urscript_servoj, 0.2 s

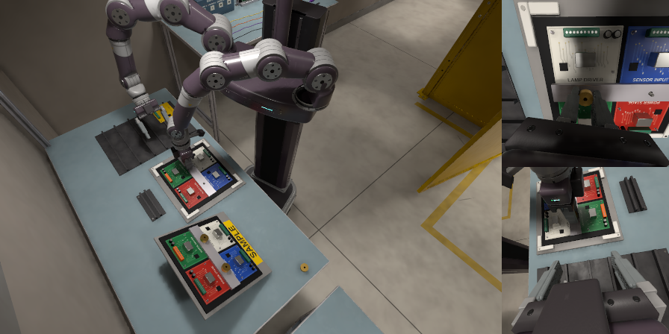R joints 56 52 30 90 -133 -44 9, 313 -356 965, 21 59 -78, 94 -34 0, 94. L joints -53 74 13 65 0 28 22, 347 -190 887, 1 0 -100, 51 86 0, 25. Torso joints 892. Base. Camera 787 373 1835, -49 -28 -83, -52 86 1
servoj([0.9689, 0.8995, 0.5209, 1.5792, -2.3149, -0.7680, 0.1613]) # right
rq_move(0) # right
servoj([-0.9218, 1.2879, 0.2280, 1.1324, -0.0050, 0.4861, 0.3894]) # left
rq_move(187) # left
set_torso([0.892])
set_base([0.000, 0.000, 0.0000])

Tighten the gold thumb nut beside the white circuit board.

servoj([-0.9212, 1.2909, 0.2285, 1.1223, -0.0058, 0.5012, -0.1191]) # left
rq_move(214) # left
set_base([0.000, 0.000, 0.0005])
